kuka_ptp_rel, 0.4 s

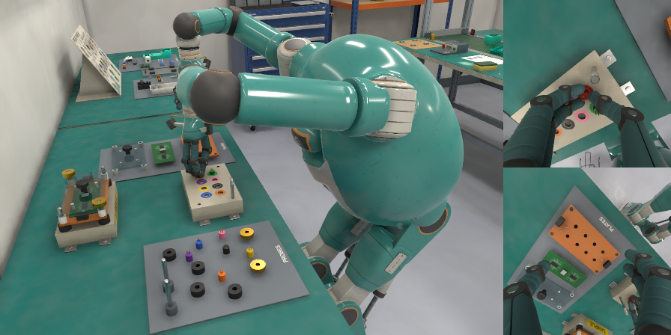R joints 105 99 -58 128 110 -94 -78, 389 -293 940, 0 0 -100, -71 71 0, 110, tips 0 -64 146, 12 63 147, -12 63 147. L joints 128 32 -85 100 -82 83 -34, 423 -60 854, 4 5 -100, -64 -77 -7, 5, tips 0 11 145, 12 -12 147, -12 -11 146. Torso joints 365. Base. Camera 520 891 1347, -21 -86 -46, -96 26 -5

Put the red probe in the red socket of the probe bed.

R: GRIP(109.7)
L: GRIP(13.0)
L: SET_thumb({thumb_x 0.0, thumb_y 5.3, thumb_z 0.1})
L: SET_index({index_x 0.0, index_y -5.5, index_z 0.2})
L: SET_middle({middle_x 0.0, middle_y -5.5, middle_z 0.3})
